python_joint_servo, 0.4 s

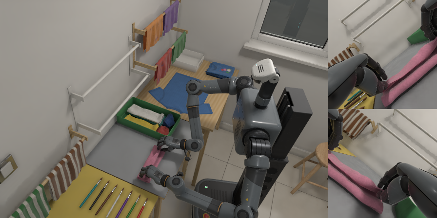R joints 72 26 -117 106 -3 -101 136, 517 8 45, 59 -9 -80, 79 -12 60, 6, tips 17 37 123, 25 60 124, 6 60 125, -14 60 121. L joints -2 48 -29 99 -43 -2 84, 574 197 44, 54 -25 -80, -72 35 -60, 2, tips 17 -39 122, 24 -58 124, 6 -59 124, -14 -58 121. Torso joints 618. Base. Camera 465 1039 1346, 4 -73 -68, -99 -12 7
right.servo_j([1.256, 0.462, -2.048, 1.847, -0.049, -1.757, 2.366])
right.gripper.move(0.006)
right.move_thumb(0.017, 0.037, 0.123)
right.move_index(0.025, 0.060, 0.124)
right.move_middle(0.006, 0.060, 0.125)
right.move_ring(-0.014, 0.060, 0.121)
left.servo_j([-0.028, 0.834, -0.515, 1.728, -0.746, -0.027, 1.467])
left.gripper.move(0.002)
left.move_thumb(0.017, -0.039, 0.122)
left.move_index(0.024, -0.058, 0.124)
left.move_middle(0.006, -0.059, 0.124)
left.move_ring(-0.014, -0.058, 0.121)
torso.move(0.618)
base.move(0.000, 0.000, 0.000)

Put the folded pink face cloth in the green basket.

right.servo_j([1.266, 0.501, -1.989, 1.940, 0.025, -1.741, 2.316])
right.gripper.move(0.022)
right.move_thumb(0.017, 0.026, 0.124)
right.move_index(0.026, 0.067, 0.125)
right.move_middle(0.006, 0.068, 0.125)
right.move_ring(-0.014, 0.068, 0.121)
left.servo_j([0.088, 1.102, -0.705, 1.826, -0.730, -0.146, 1.707])
left.gripper.move(0.020)
left.move_thumb(0.017, -0.026, 0.123)
left.move_index(0.025, -0.067, 0.124)
left.move_middle(0.006, -0.067, 0.124)
left.move_ring(-0.014, -0.067, 0.121)
